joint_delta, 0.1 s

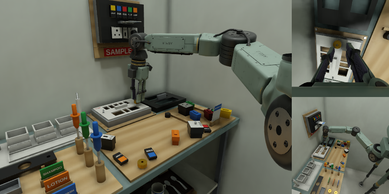R joints 43 106 -93 75 -77 85 106, 855 -52 80, 11 2 -99, -96 -26 -11, 34. Torso joints 613. Base. Camera 174 327 343, 80 -50 -32, -54 -84 -1

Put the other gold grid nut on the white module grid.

R547502528605491485351504 B500500500
